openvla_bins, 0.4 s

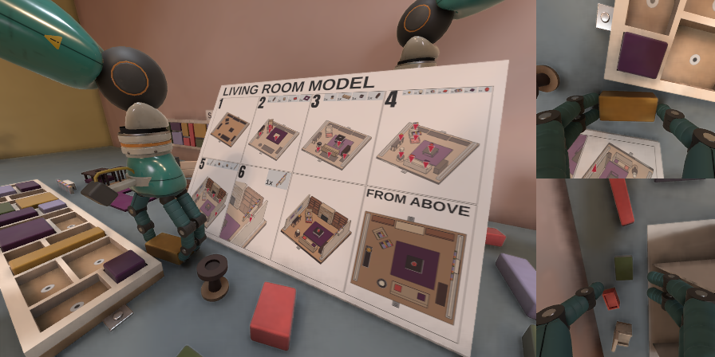R 258 -33 391, 2 94 34, -55 29 -78, 55, tips 0 -36 145, 12 35 147, -12 35 147. L -162 102 313, 1 94 35, -93 -12 36, 71, tips 0 48 145, 12 -41 146, -12 -41 146. Base. Camera 229, 0 -94 -33

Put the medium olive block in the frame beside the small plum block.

128 167 141 128 128 128 111 128 128 128 128 128 128 128 128 128 128 128 128 128 128 128 109 128 119 127 128 133 127 128 133 127 128 128 128
